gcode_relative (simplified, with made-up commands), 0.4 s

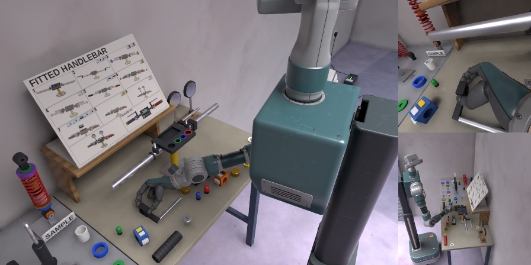R 497 32 29, 13 75 -65, 98 -18 0, 31, tips 15 23 124, 24 68 125, 7 69 125, -10 40 60, -21 39 55. Base. Camera -35 569 924, 39 -68 -62, -88 -47 -3

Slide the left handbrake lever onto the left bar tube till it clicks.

G91 G1 X-8.0 Y0.9 Z-1.6 A0.0 B0.0 C0.0 S16.3
M100 (ring) 0.1 0.4 -1.3
M100 (little) -0.7 1.1 -2.5
